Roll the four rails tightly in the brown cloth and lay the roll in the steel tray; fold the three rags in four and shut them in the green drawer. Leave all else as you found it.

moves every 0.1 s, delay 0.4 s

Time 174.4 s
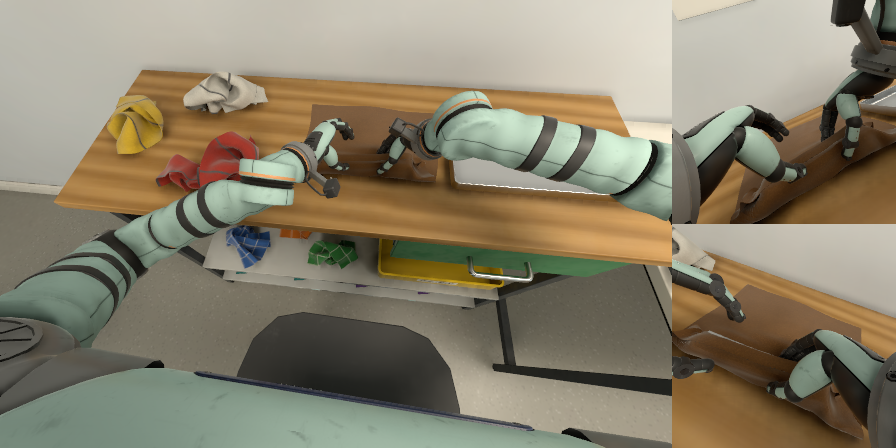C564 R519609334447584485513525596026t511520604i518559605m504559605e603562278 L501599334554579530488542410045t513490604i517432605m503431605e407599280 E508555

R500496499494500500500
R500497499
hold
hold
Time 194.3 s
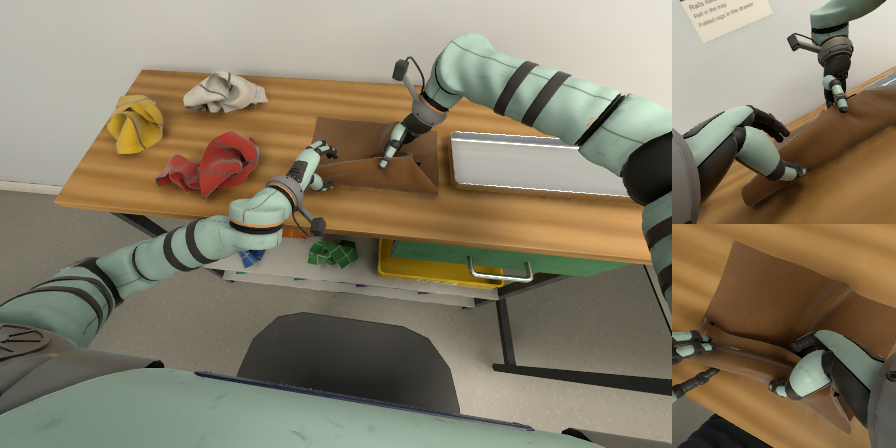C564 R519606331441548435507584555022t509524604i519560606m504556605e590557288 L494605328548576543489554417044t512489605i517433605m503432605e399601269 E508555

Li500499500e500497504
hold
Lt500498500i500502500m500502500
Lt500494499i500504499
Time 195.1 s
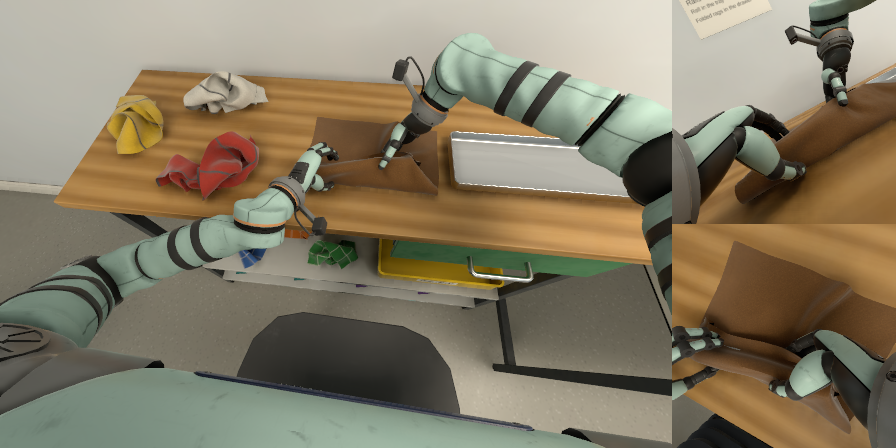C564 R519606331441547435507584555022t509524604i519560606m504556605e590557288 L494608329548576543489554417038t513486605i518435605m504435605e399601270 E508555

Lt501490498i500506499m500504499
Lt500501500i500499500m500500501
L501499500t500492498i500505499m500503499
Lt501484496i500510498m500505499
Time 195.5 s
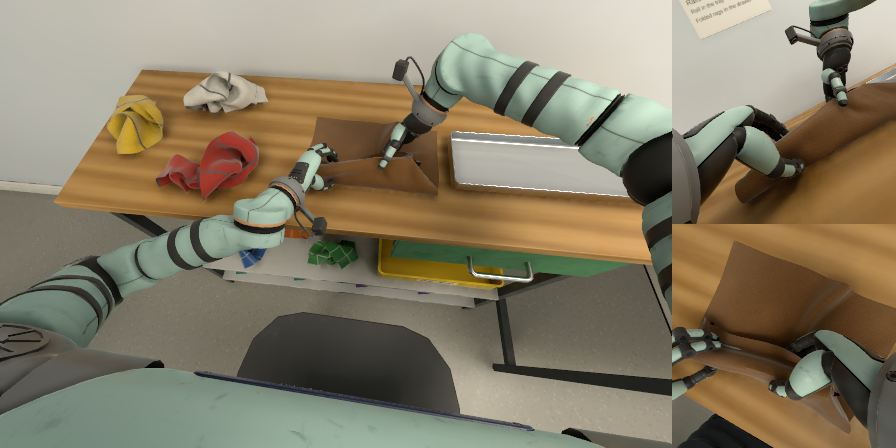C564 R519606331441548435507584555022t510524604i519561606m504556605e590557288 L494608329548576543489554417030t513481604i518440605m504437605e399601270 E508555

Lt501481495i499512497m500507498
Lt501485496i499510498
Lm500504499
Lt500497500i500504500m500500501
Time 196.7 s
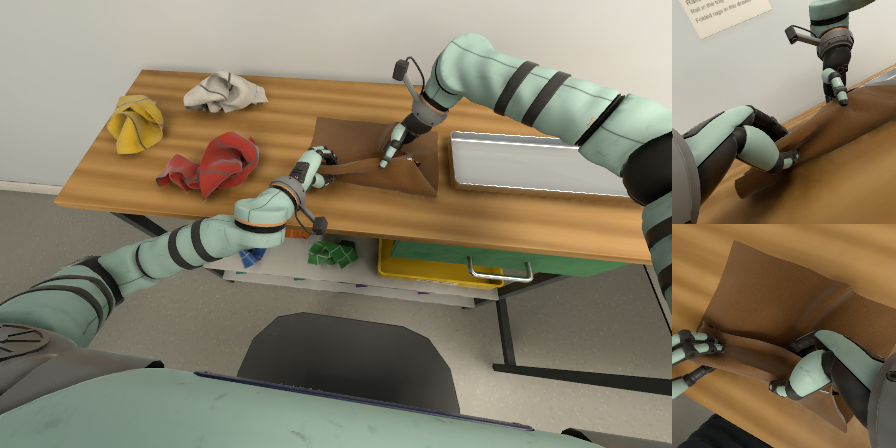C564 R519606331441547435507584554021t509524604i519560606m504556605e590557288 L494608329548576544489555417011t514471603i517446605m503447604e400601270 E508555

hold
Lt501481493m501506498
L500499499i500516494
Li500517494
Lt501480492
hold
Lm500506498
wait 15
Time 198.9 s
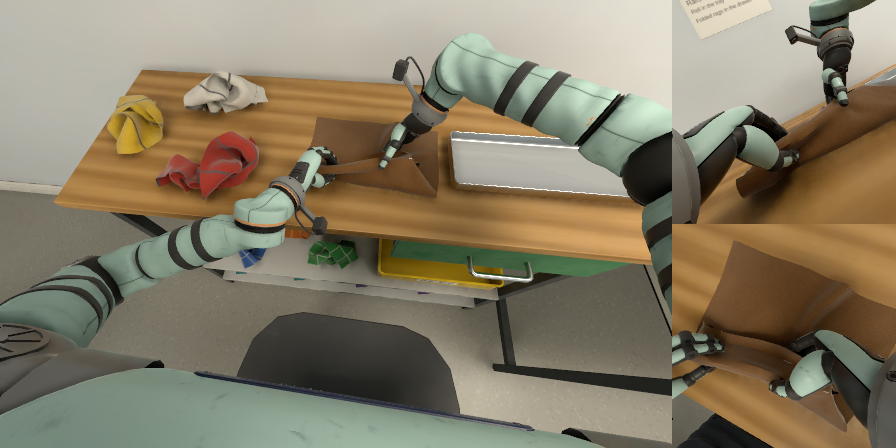C564 R519606331441547435507584554021t509524604i519560606m504556605e590557288 L494608329548576544489555417011t514471604i516446605m504448605e400601270 E508555

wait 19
Lt501481492
L500498499t500487495i501512496m500504498
L500498500t499498499i501504499m499500500
Lt498505501i501499500m500497501
Lt498506501
Lm500497501
hold
L501498500t500501500
R500498498 L501498502
L500498502
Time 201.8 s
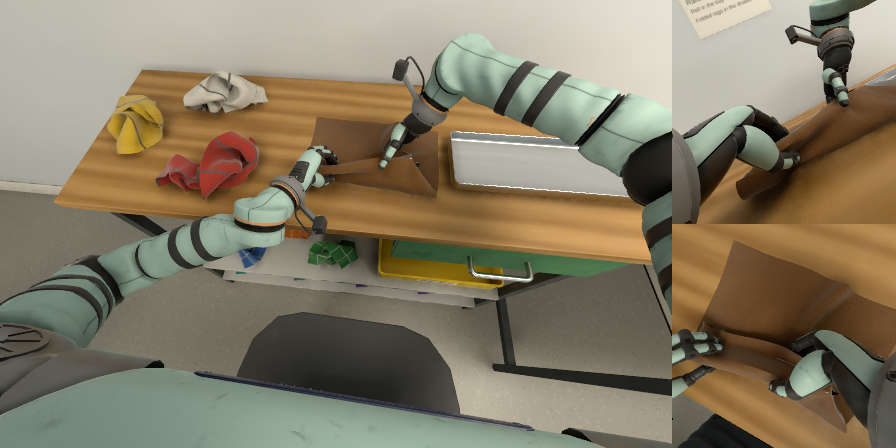C564 R519606331441547435507584554021t509524604i519560606m504556605e590557288 L494608329548576543489554417016t513474604i518446605m504446605e400601270 E508555

R500498497 L500498502t500499500
L500498503
L500498503
R500498498 L501499503
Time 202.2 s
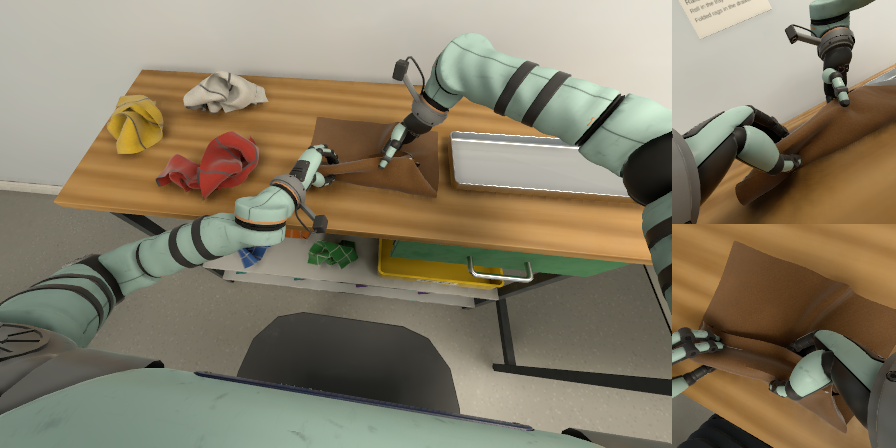C564 R519606331441547435507584555021t509524604i519560606m504556605e590557288 L494608330548576543489554417020t513477605i518445605m503445606e400601270 E508555

R500498497 L501499503t500498500
L500498503t500497499
R500498497 L500498503
L500498503
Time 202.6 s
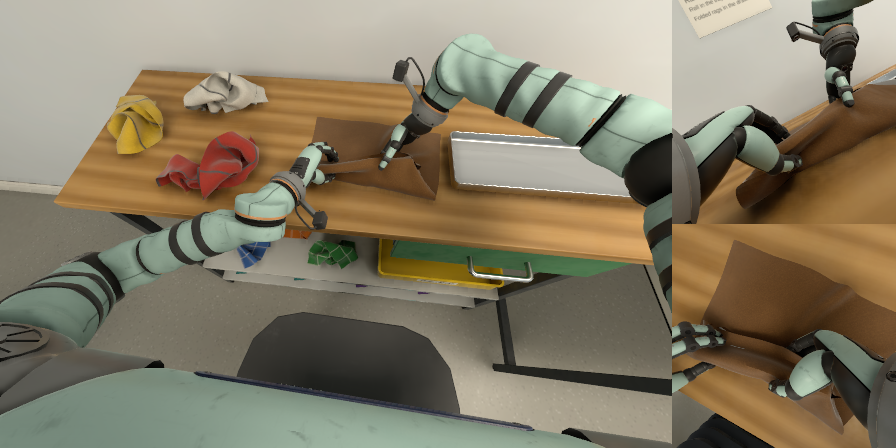C564 R519606331441548435507583555022t510524604i519561606m504555605e590557288 L494608332548576543489554417020t513478605i518445605m503445606e400600271 E508555

L500498502t499496499
hold
Lt499495499
Lt500495499
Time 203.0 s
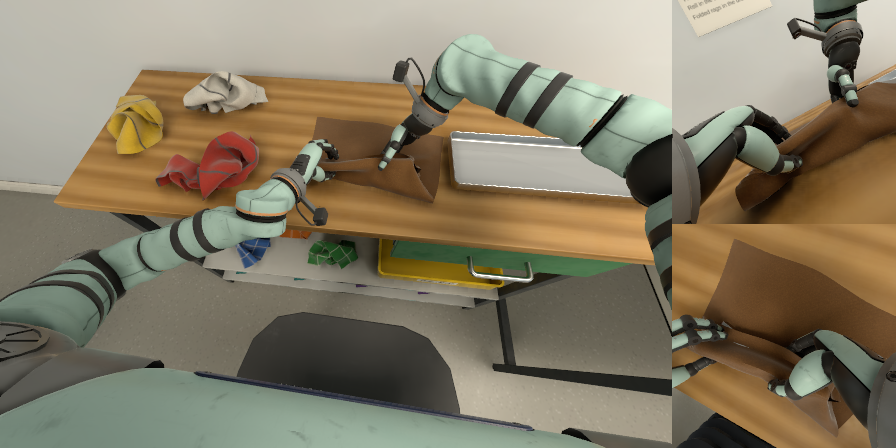C564 R519606330441548435507583555022t511524604i519561606m504555605e590557288 L494608333548576543489554417021t513478605i518445605m503445606e400600272 E508555

hold
Lt500495499i500499500
Lt500498499i500497500m500497500
L500498497501500500500t500496499i500499500m500499500
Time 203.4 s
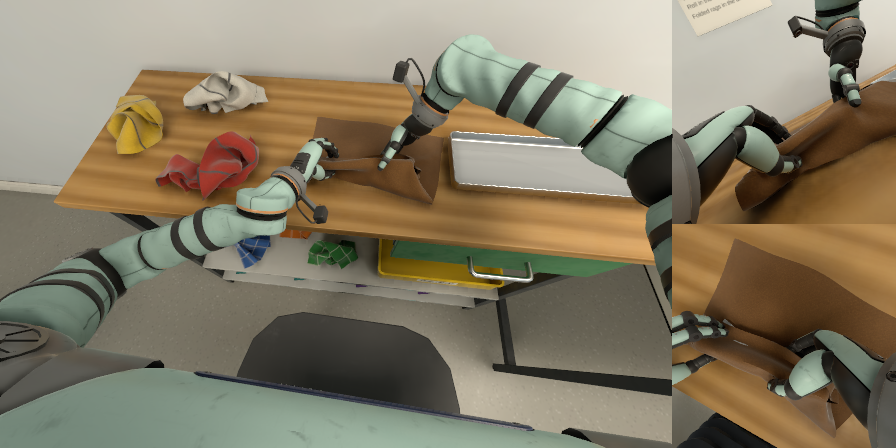C564 R519606330441548435507583555022t511523604i519561606m503555605e591557288 L494608334548576543489554417021t512478605i518445605m503445606e400600272 E508555

L500497496t500502499i500495500m500495499
R500498497 L500497496502500500500t500500499i500498500m500498500
L500498496t500505500i500495500m500495500
R500498498 L500499496501500500500i500497500m500497500
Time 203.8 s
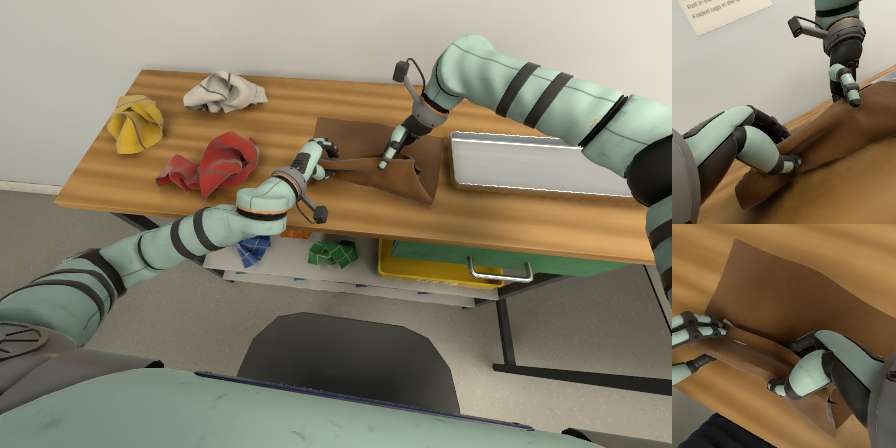C564 R519606330441548435507583555022t511523604i519561606m503555605e591557288 L494608334548576543489554417021t512478604i518444605m503444606e400600272 E508555

L500498496501500500500t501507500i500494500m500494500
L500498496501500500500t501504500i500496500m500496500
L500496496t500505500i500496500m500496500
L500492497t500501501i500499500m500499500
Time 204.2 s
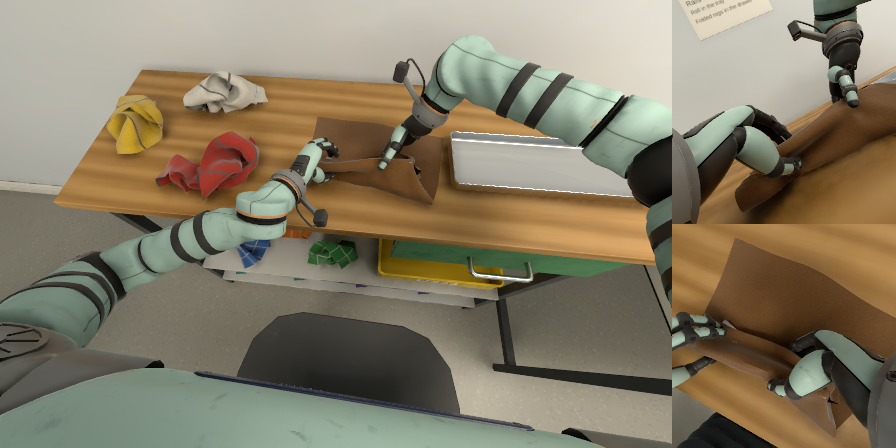C564 R519606330441548435507583555022t511523604i519561606m504555605e591557287 L494607333548575545489556418027t512480604i518440605m503440605e400601271 E508555

L499490497499500500500t500505501i500496500m500496500
L499489497498500500500t500501500i499500500m500499500
L500489497t500504500i500497500m500497500e499494508
L500489497499500500500t500500499i500500499m500500499
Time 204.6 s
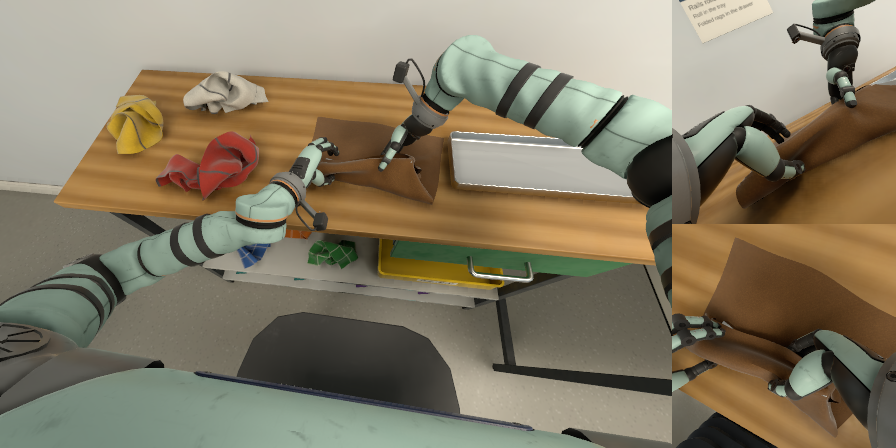C564 R519606330441548435507583555022t510524604i519561606m504555605e591557288 L494606331548575546489557419039t513486604i518434605m503434605e400601270 E508555

L500490499494499502500t500503500i500497500m500497500
L500491502488499505500t500501500i500499500m500499500
L501493503485499507500t500503500i500497500m500497500
L501493503484498508500t500501500i500499500m500499500
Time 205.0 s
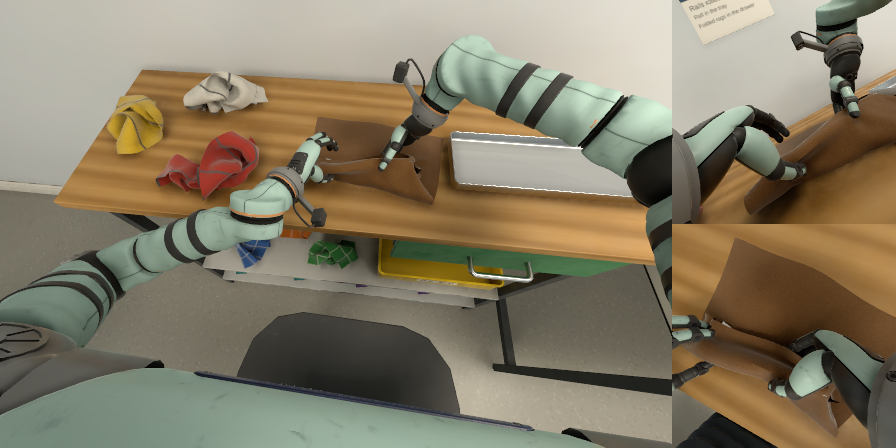C564 R519606330441548435507583555022t510524604i519561606m504555605e591557288 L494602331548576544489555417045t513490605i517432605m503432605e400599273 E508555

L501493503484498508500t500502500i500497500m500498500
L501493503484498508500t500499500i500499500m500499500
L501493503484498508500t500502500i500498500m500498500e517484525
L501493504484498508500t500501500i500499500m500499500
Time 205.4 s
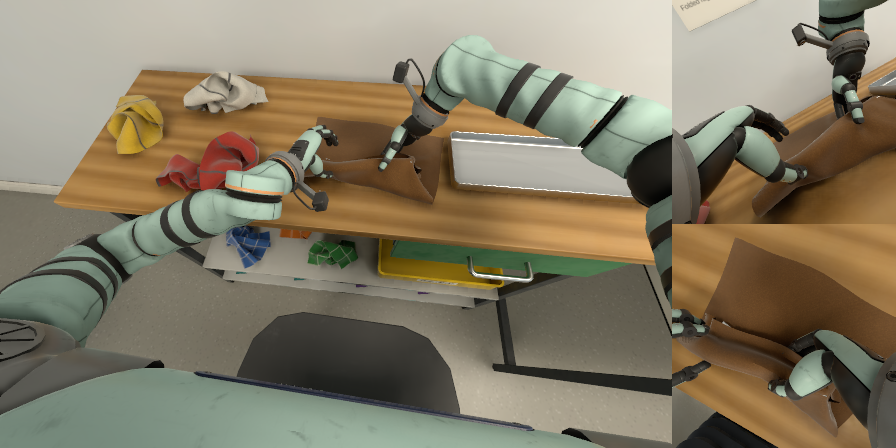C564 R519606330441548435507583555022t510524604i519561606m504555605e591557288 L494600331543584533487542410048t513492604i518431605m503430605e403597279 E508555

L501495504484499507500t500503500i500498500m500498500
L501500503486500506500t500501500i500499500m500499500
L501503503487501505500t500503500i500497500m500497500
L501504503487501504500t500501500i500499500m500499500
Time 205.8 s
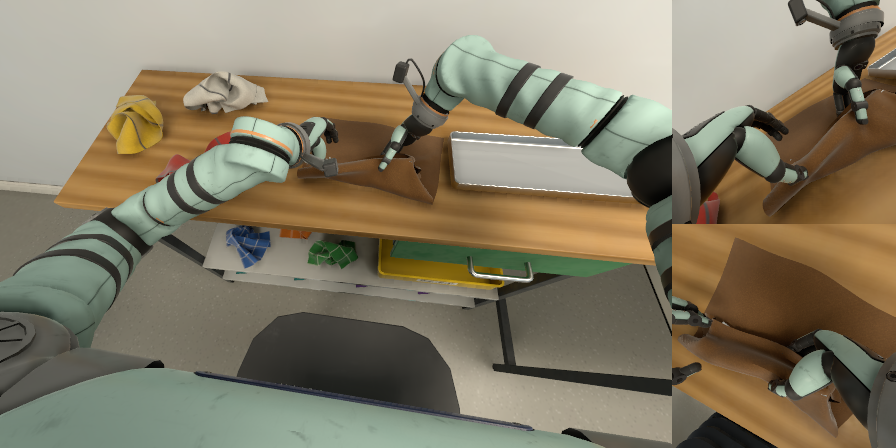C564 R519606330441548435507583555022t510524604i519560606m504555605e591557287 L494598332531594512487517402051t513493604i518429605m503429605e410592289 E508555

L500505503488500504500t500503500i500497500m500497500
L500505503488500504500t500501500i500499500m500499500
L501505503487500504500t500503500i500497500m500497500
L501505504487500505500
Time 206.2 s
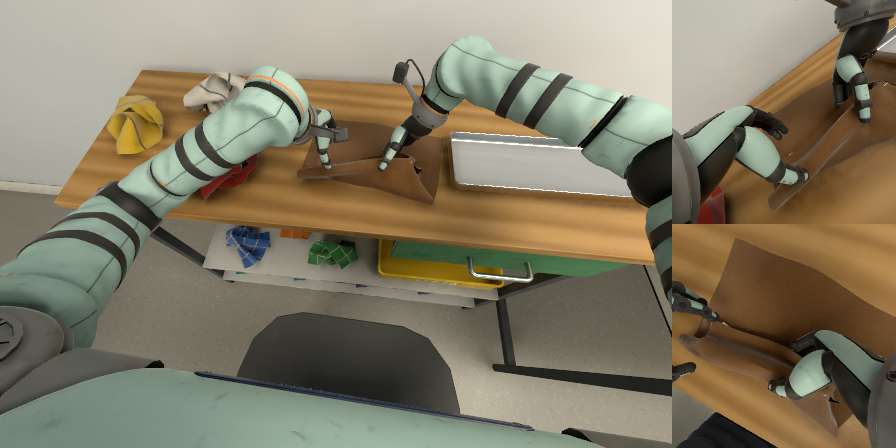C564 R519606330441548435507583555022t510524604i519560606m504555605e591557287 L494599334522597491487494401055t512495604i518427605m503427605e415586296 E508555

L500504502491501503500m500498500
L500503500
L499503499
L499504498500500501500
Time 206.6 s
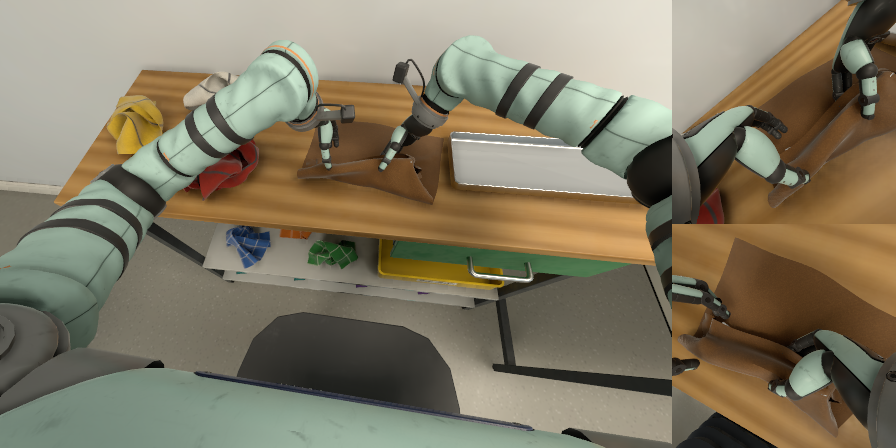C564 R519606330441548435507583555022t510524604i519560606m504555605e591557287 L494602335515594469488471405061t512497604i518424605m503424605e420580301 E508555

L500504498
L500503499
L500503499t500501500m500499500
L500504498
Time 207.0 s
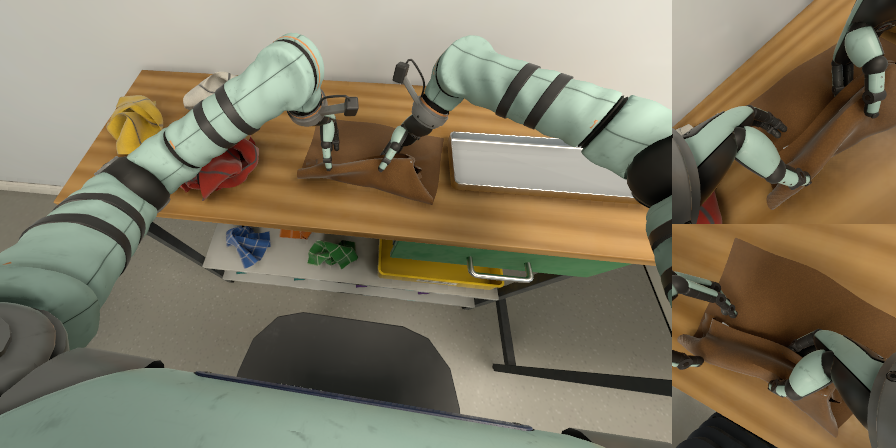C564 R519606330441548435507583555022t510524604i519560606m504555605e591557287 L494604336513592464487465407063t512498604i518423605m503423605e420580301 E508555

L500503498
hold
Lt500496500
Lt500495501
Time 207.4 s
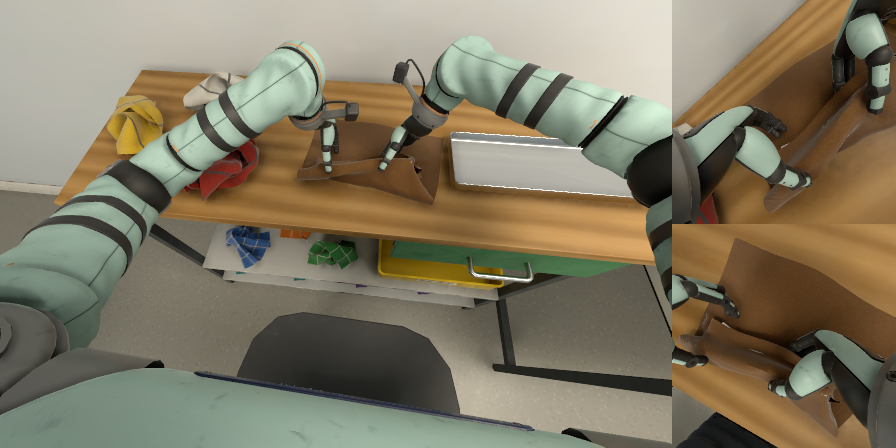C564 R519606330441548435507583555022t510524604i519560606m504555605e591557287 L494607336512592464488465407065t513500604i518423605m503423605e421581301 E508555

L500499499500500500500
Lt500494501
L499500497502500499500i500499500
L499500496504500499500e500508495
L499500496504500500500t500494501
L500500496504499500500t500495500
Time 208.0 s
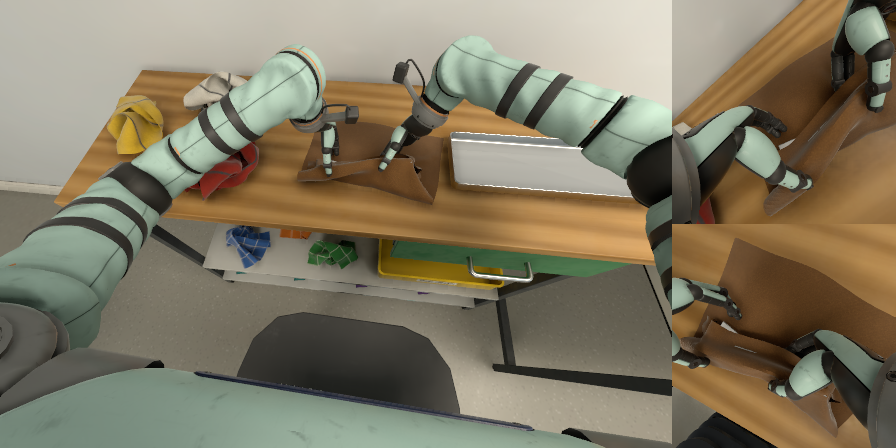C564 R519606330441548435507583555022t510524604i519561606m504555605e591557287 L494608336512592463488465407067t513502604i518423605m503422605e421582300 E508555

L500499496504500499500
L499499496503500499500t499497500
L499499496503500500500t499497500m500501500
L500499496t499499500i500502500
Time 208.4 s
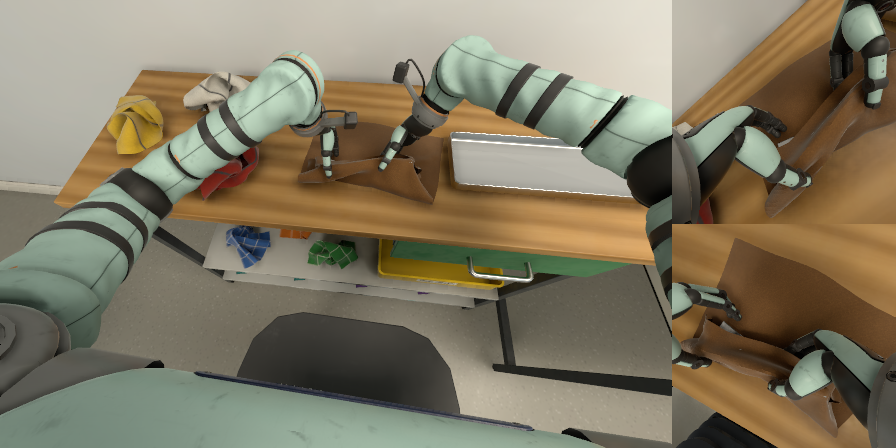C564 R519606330441548435507583555022t511523604i519561606m504555605e591557287 L494608335513593467488468406065t513500605i518422605m503422605e420584299 E508555

L500499498499500500500i500501500
L500499499497500500500t500499500
L500499499497500500500t500493500i500504500m500503500
L500498499497500500500t500498500i500503500
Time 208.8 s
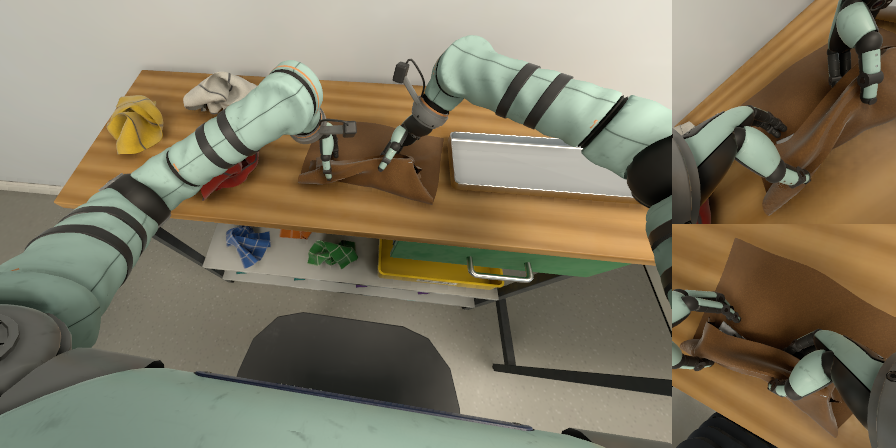C564 R519606330441548435507583555022t510523604i519561606m504555605e591557287 L494609333513595472488474404061t513496605i518422605m503422605e419586297 E508555

L500498499497500501500t500496500i500503500m500502500
L500498499497500501500t501487499i500508500m500505500
L500498499497500500500t501478497i500514499m500508499
L500499499497500500500t502476496i500515499m500510499
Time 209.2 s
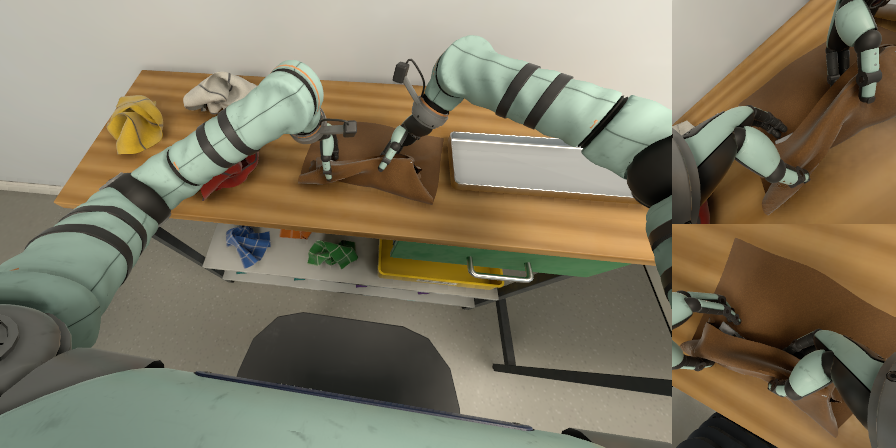C564 R519606330441548435507583555022t510524604i519561606m504555605e591557287 L494609333513594469488470405059t513495605i518424605m503423605e419585298 E508555

L500499499497500500500t501479495i500514498m500511499
L500498499497500500500t499511502i500496501m500502501
L500498500495500501500t499515503i500495501m500501501
L500498500494500501500t499519502i500493501m500499501
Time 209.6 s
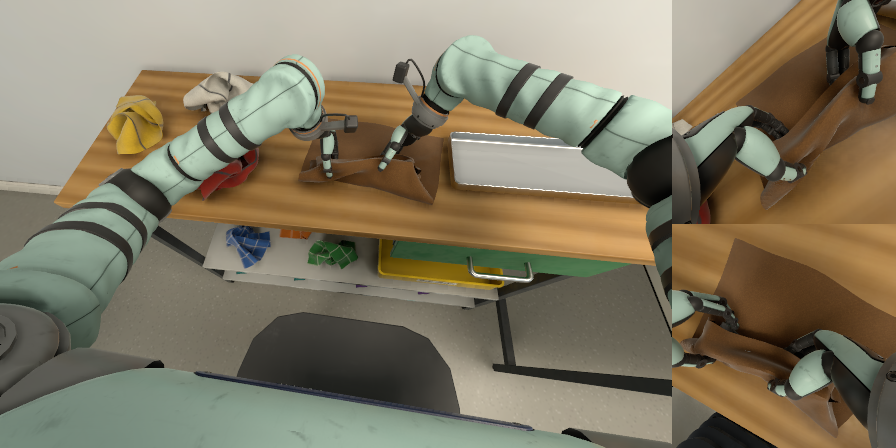C564 R519606330441548435507584554022t512523604i519561606m503555605e591557287 L494609333513592464488465407036t513482604i518435605m503430605e420584299 E508555

L500498500494500501500i500500499m500501500
L499498500494500501500t500505500i500502500
L500498500495500501500t500501500i500501500
L500499499495500501500t500494500i500503500m500503500
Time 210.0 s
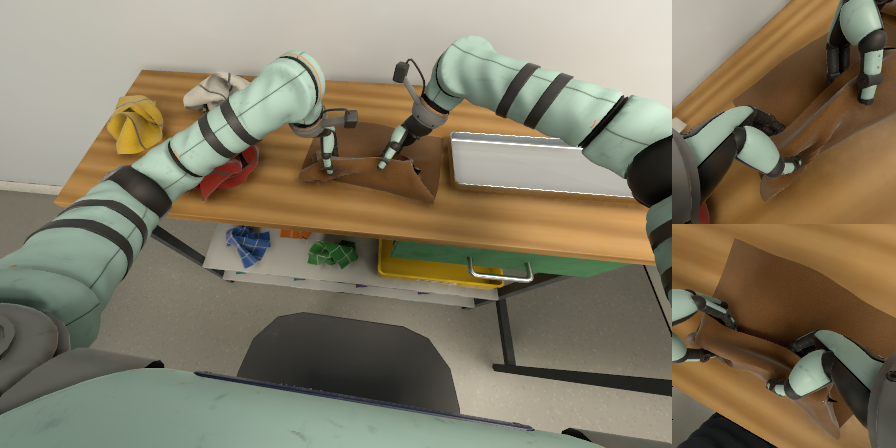C564 R519606330441548435507584554022t512523604i519561606m503555605e591557287 L494609333512590459488460409034t513483605i518436606m503435605e420583300 E508555

L500499499494500500500t500494500
L500498500494500500500t500489500i500504500m501500500
L500498500494500501500t501492499i500505499m500503499
L500499499494500501500t501493499i500505499m500504499
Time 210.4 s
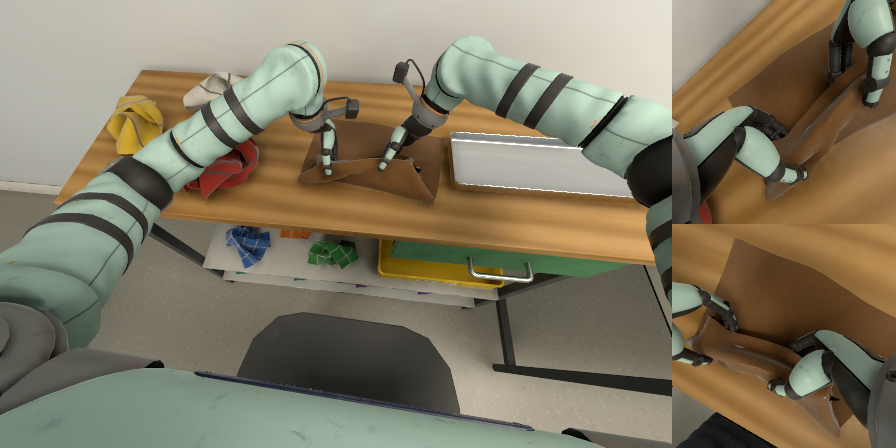C564 R519606330441548435507584555022t511524604i519561606m503555605e591557287 L494609333511586451489452413044t512493605i518436605m503436605e422580302 E508555

L500499499495500501500t501494499i500505499m500505499
L500499499496500500500
Lt501495499i500503500m500504500
L499498499t501495499
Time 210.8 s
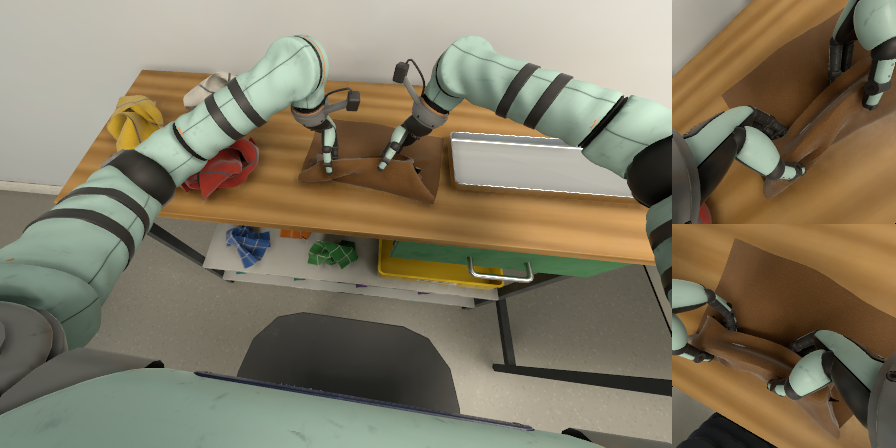C564 R519606330441548435507584555022t512524604i519561606m503555605e591557287 L494609333510582443489444418035t512487605i518440605m504437605e423578303 E508555

Lt501494499i500502500m500504500
Lt501493499i500504499
Lt501492499i500505499m500504499
Lt501490499i500506499m500504499
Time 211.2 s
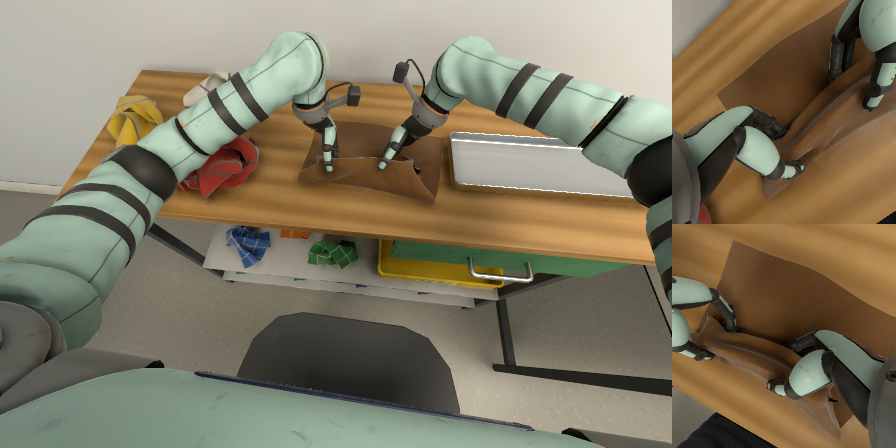C564 R519606330441548435507584554022t512523604i519561606m503555605e591557287 L494609333510578438489439421029t513484604i518445604m504441605e424577304 E508555

Lt501489499m500504499
Lt501488498i499508498m500504499
Lt501487497i499509498m500505499
L500498499t500498500i500496500m500497500
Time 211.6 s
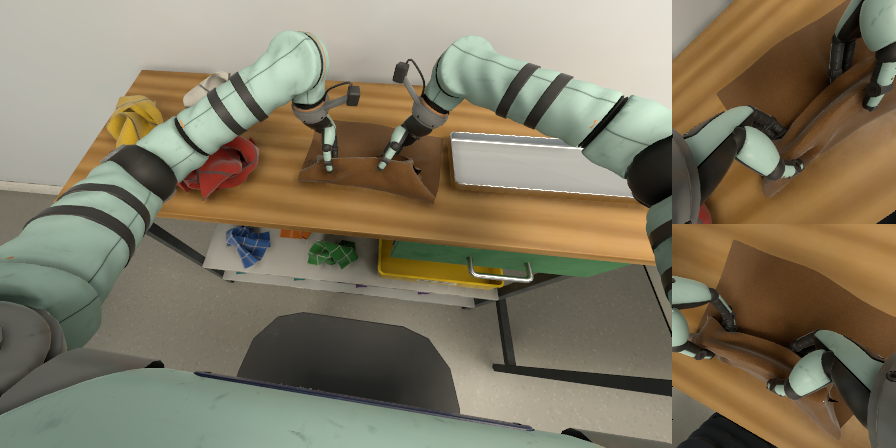C564 R519606330441548435507584554022t512523604i519561606m503555605e591557287 L493609333510578438489439421027t513483604i518445605m504443605e424577304 E508555

Lm500496501
Li500495501m500496501
Lt500497500i500498500
Li499500500m500501500
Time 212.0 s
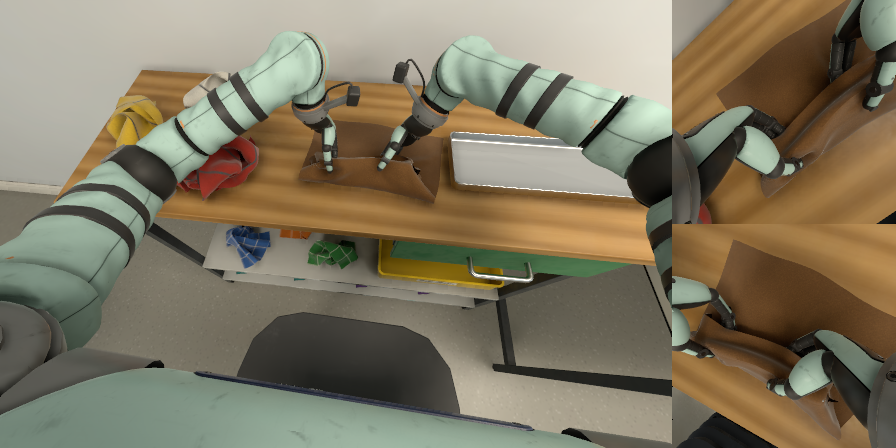C564 R519606330441548435507584554022t513523604i519561606m503555605e591557287 L493609333510578438489439421023t513481604i518445605m503445605e424577304 E508555

Li500501500
Lt500497500i500501500
hold
hold
hold
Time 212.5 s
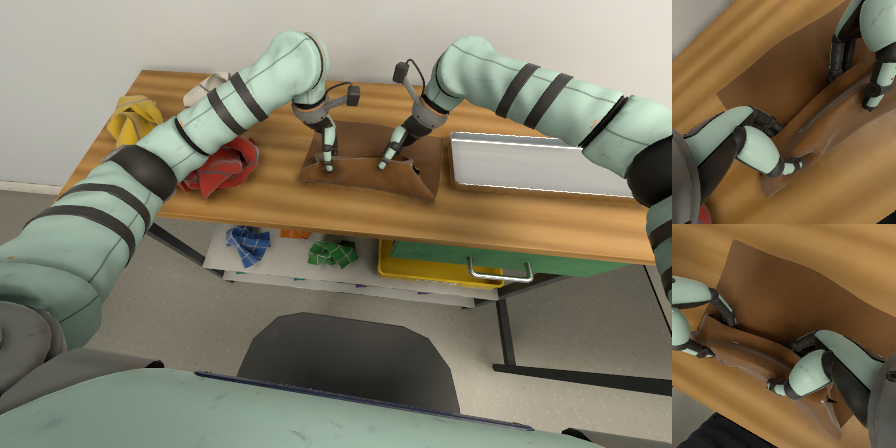C564 R519606330441548435507584554022t513523604i519561606m503555605e591557287 L494609333510578438489439421026t512480605i517441605m503442605e424577304 E508555

Lt501497500
hold
Lt501496499
hold
Li500501500m500501499
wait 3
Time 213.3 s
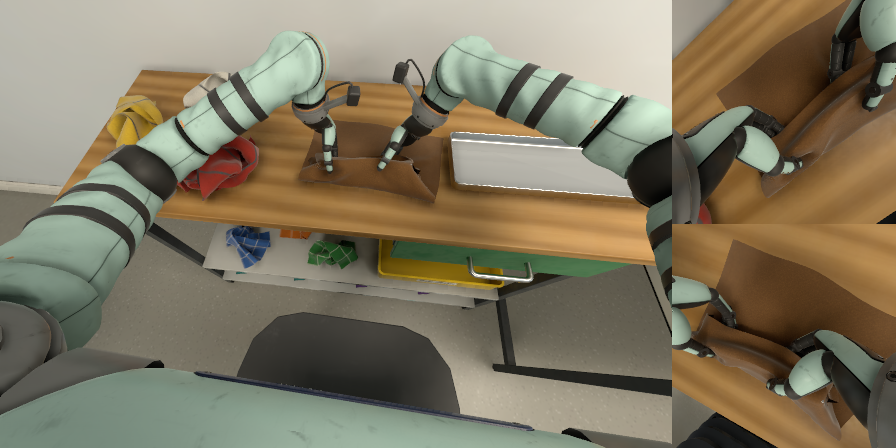C564 R519606330441548435507584554022t513524604i519561606m503555605e591557287 L494609333510578438489439421026t512480605i518441605m503441606e424577304 E508555

hold
hold
hold
hold
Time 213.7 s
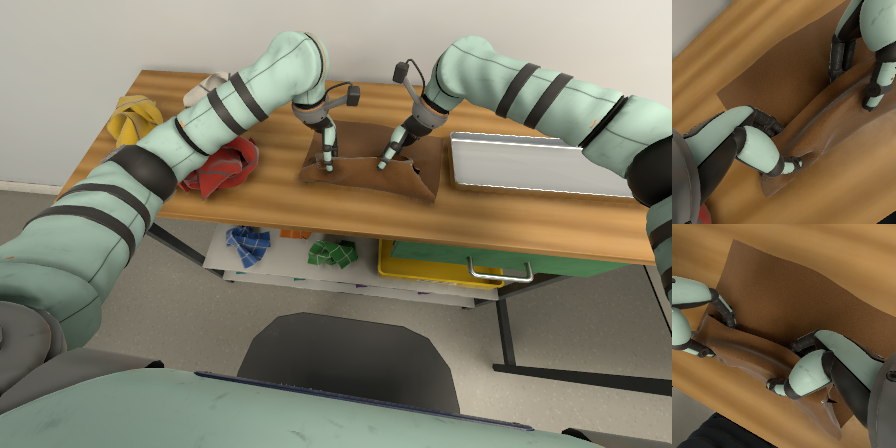C564 R519606330441548435507584554022t513524604i519561606m503555605e591557287 L494609333510578438489439421025t513480605i518442605m503442605e424577304 E508555

Li500502499
hold
hold
Li500501500m500502500
hold
Lt501496499
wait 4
L500498497504500500500t501499499i500499500m500499500e501506498
L499497495508500500500t501500499i500498500m500497500e498508496
L499496495509500499500t501502499i500496500m500495500
L499496495509500499500t501502500m500497500
R500497498 L500497494509500499500t500505500i500496500m500496500
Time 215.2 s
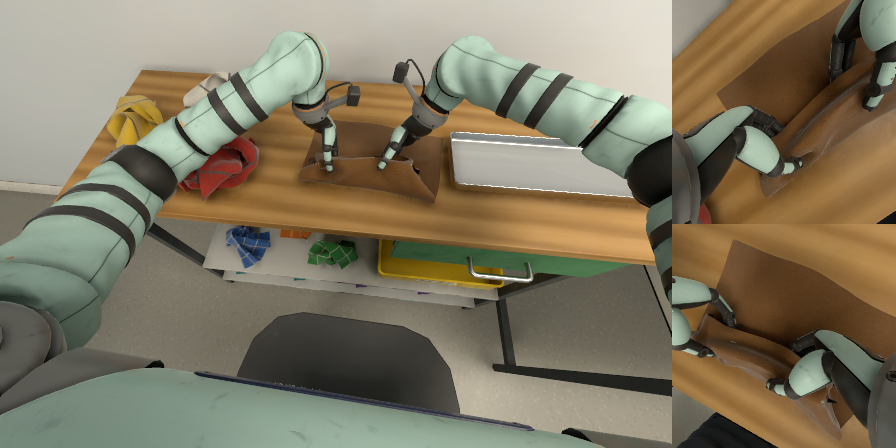C564 R519606330441548435507584554022t513524604i519561606m503555605e591557287 L493609333510579439489440421025t513480604i518442605m503442605e424577304 E508555

R500497498502500500500 L500498494508500499500t500504501
R500497497505500500500 L499498496507500499500t499505501i500497500
R500497496509500499500 L499498497506500499500m500498500
R500497496510499499500 L500498497505500499500
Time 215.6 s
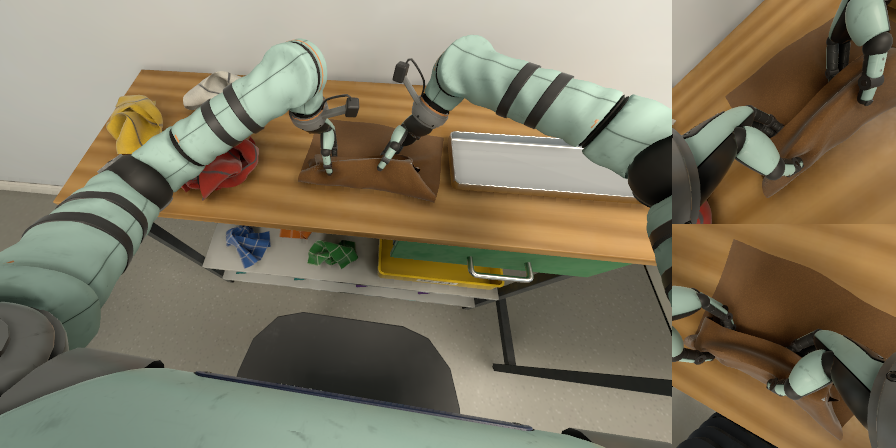C564 R519606330441548435507584555022t512524604i519561606m503555605e591557287 L493608332510586450489452413031t514481604i518438605m503438605e422580302 E508555

R500497496510499499500 L500498497504500500500t500501500i500499500
R499497496511500499500 L500499497504500500500t500501500i500499500m500499500
R499497496511500499500 L500499497505500499500i500499500m500499500
R500497496510500499500 L500499497505500499500t500501500i500499500
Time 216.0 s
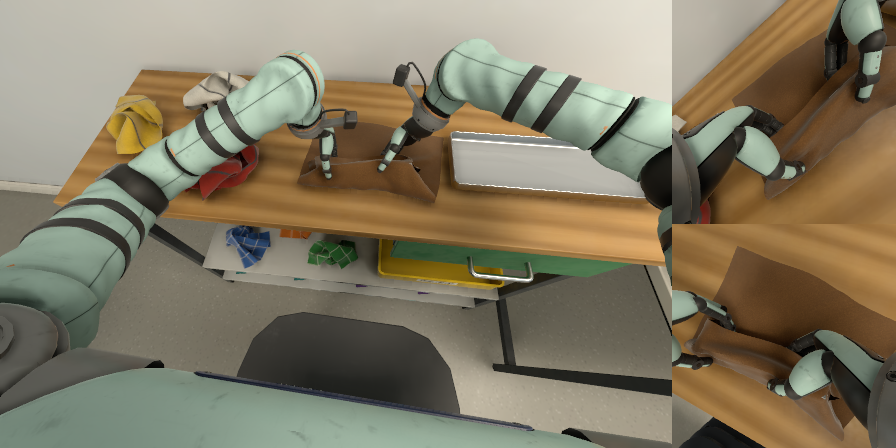C564 R519606329442555440508578562022t512524604i519561606m503555605e593556286 L493608331512591460488461409039t513487605i518435605m503435605e419582300 E508555

R500497495511500499500 L499499497504500499500
R500498495511500499500 L500499497505500499500
R500498496511500498500 L500499497507500500500
R500499496512499498500 L500499497507500500500
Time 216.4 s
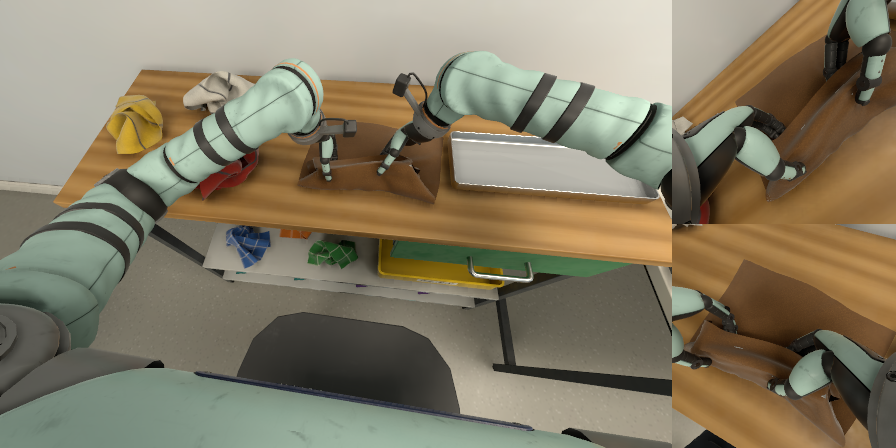C564 R518606328443566451510565575021t512524604i519561606m503555605e598556283 L493609331513593467488468406041t513488605i518434605m503434605e418584298 E508555

R499499496512499498500 L499499498507500499500e500510493
R499499496512500499500 L500500498507500499500
R499499496511500499500 L500500498507500499500
R500499497506500499500
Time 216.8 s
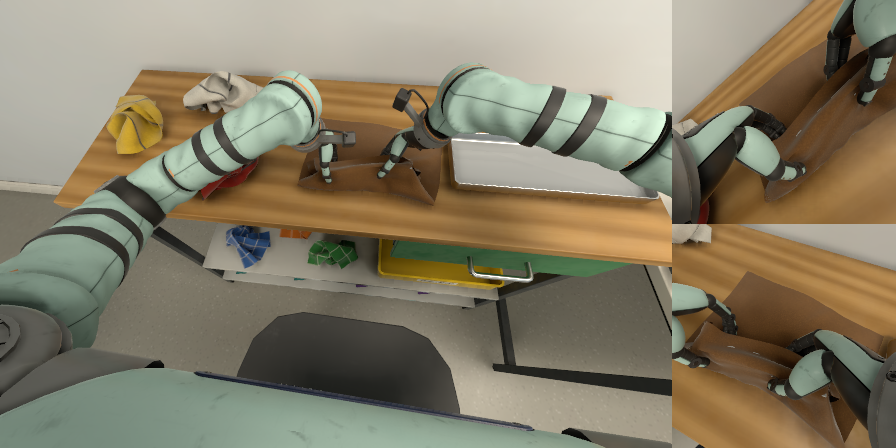C564 R519606328444574462511552585021t511524604i519561606m503555605e601556281 L493609330514596474488476404042t513488605i518434605m503433605e417586297 E508555

R500498498 L499499498502500500500
hold
hold
L500498499
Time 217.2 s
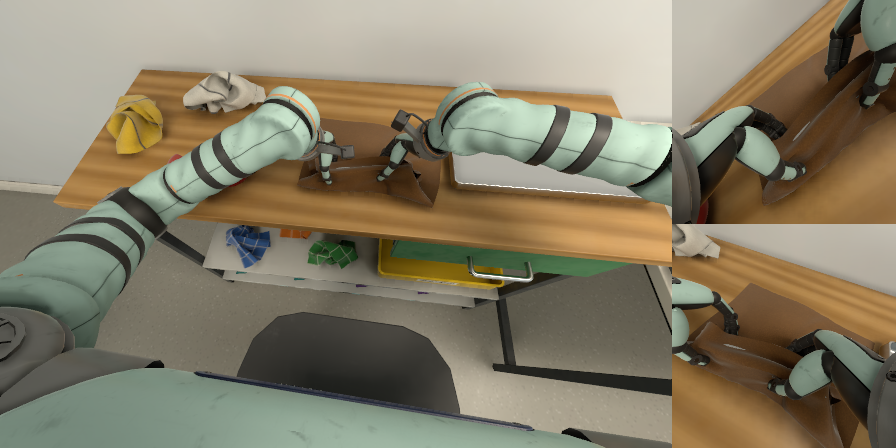C564 R518607327446580475512537592021t511524604i519561606m503555605e604558278 L493609330515598484487486402042t513488605i518434605m503433605e416590294 E508555

Rt504521493i498481495m500495498
Rt503511497i499488497m500498499
R500497499501500500500t502500500i499495499m500502500
Rt502497500i500497499m500503500
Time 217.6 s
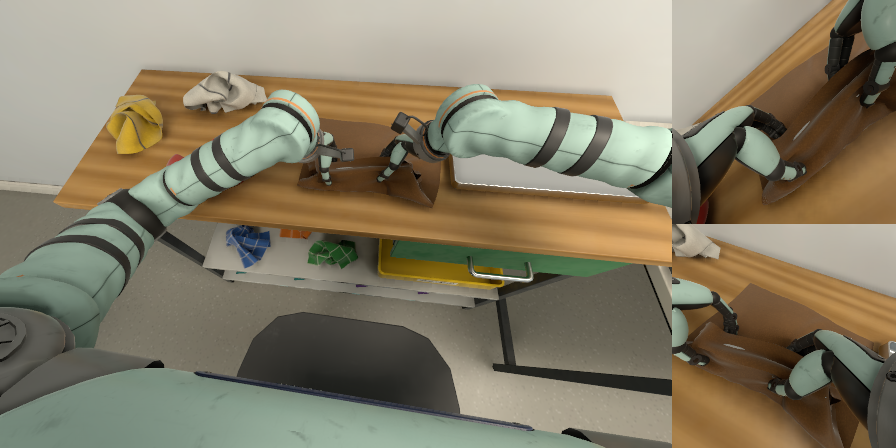C564 R518607327446580475512537592021t511524604i519561606m503555605e604558278 L493609330515598485487487402042t513488605i518434605m503433605e416590294 E508555

Ri499497499
Ri499496499
Lt500499500
Ri500497500m501500499
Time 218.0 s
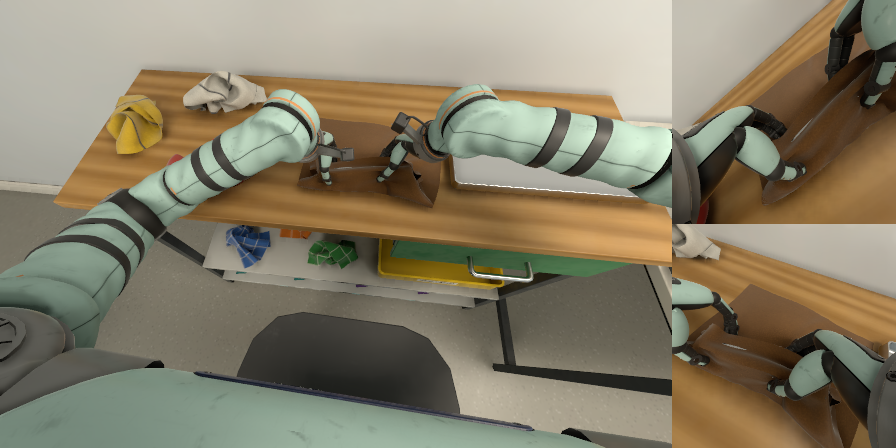C564 R518607327446580475512536592024t511522605i518561606m503557606e604558278 L493609330515598485487487402042t513488605i518434605m503433605e416590294 E508555

Rm501499499
hold
Ri500501500
Rm500499500
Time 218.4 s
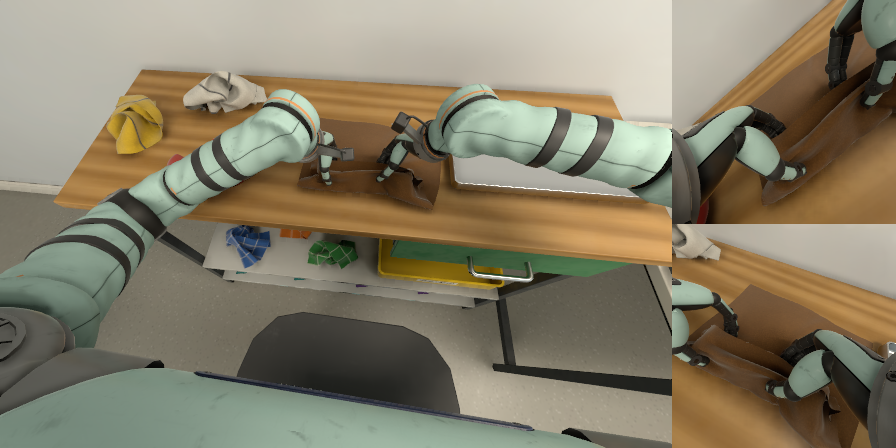C564 R518607327446581476512536592025t513521604i517558605m503560606e604558278 L493609330515598485487487402042t513488605i518434605m503433605e416590294 E508555

hold
hold
hold
hold
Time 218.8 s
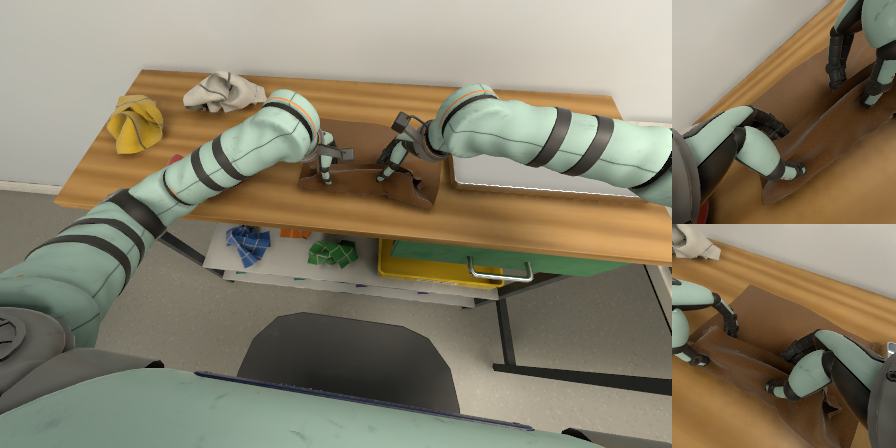C564 R518607327446581476512536592025t513521604i518557605m504559605e604558278 L493609330515598485487487402042t513488605i518434605m503433605e416590294 E508555

hold
hold
hold
hold
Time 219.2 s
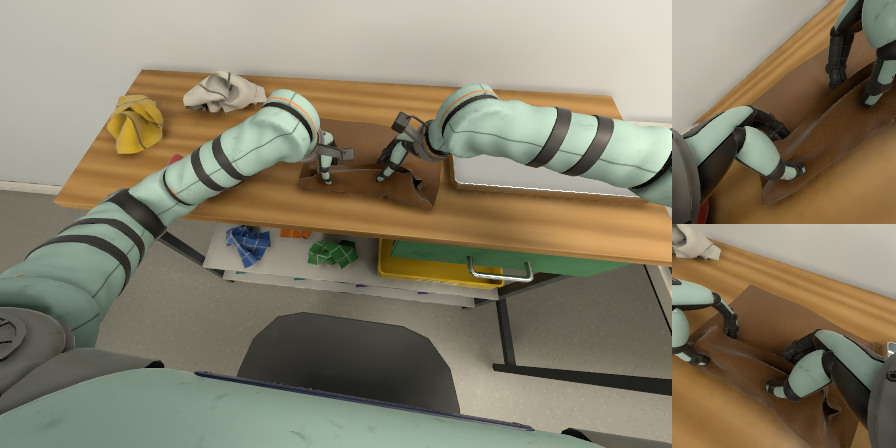C564 R518607327446581476512536592025t513521604i518558605m504558605e604558278 L493609330515598485487487402042t513488605i518434605m503433605e416590294 E508555

hold
hold
hold
hold
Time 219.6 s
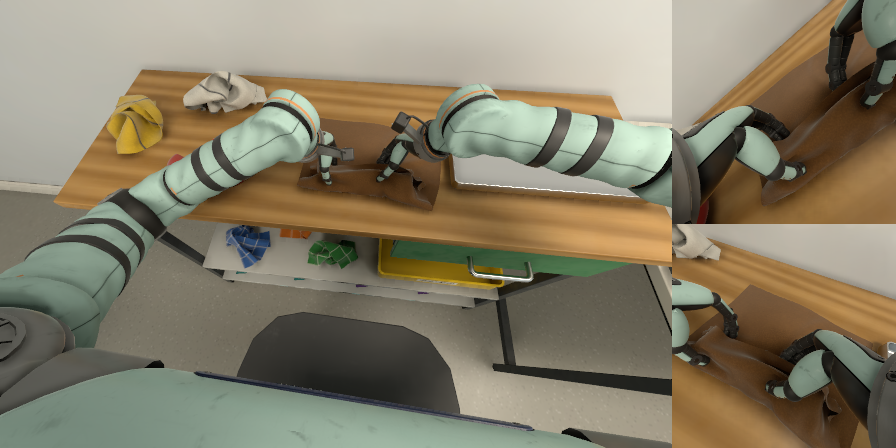C564 R518607327446581476512536592025t513521604i518558605m504558605e604558278 L493609330515598485487487402041t513488605i518434605m503433605e416590294 E508555

hold
hold
hold
hold
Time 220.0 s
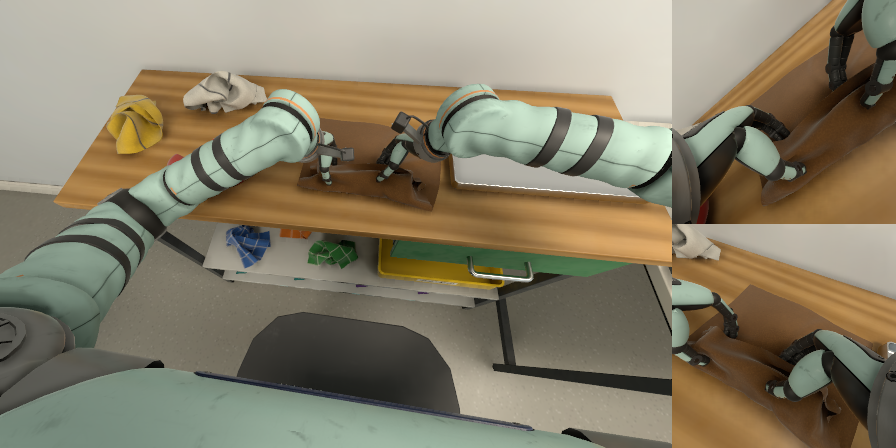C564 R518607327446581476512536592025t513521604i518558605m504558605e604558278 L493609330515598485487487402041t513488605i518434605m503433605e416590294 E508555

hold
hold
Rm499499500
hold
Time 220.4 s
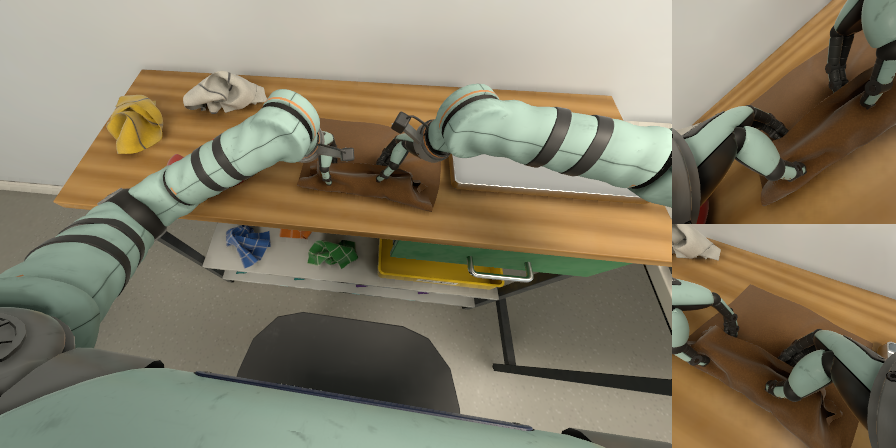C564 R518607327446581476512536592025t513521604i518558605m504559605e604558278 L493609330515598485487487402041t513488605i518434605m503433605e416590294 E508555

Rm499498500
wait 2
R499500497506500499500m501499500 L499499499501500498500
R499501496511500498500 L499499499501500496500
R499502495513500498500 L499499498502499495500
R499503495513500499500 L499499498502499495500i500501500m500501500
R499505495513500499500t498500500e503512494 L499499499502500495500
R498506496512500498500t496500500m500501500 L499500500502500495500
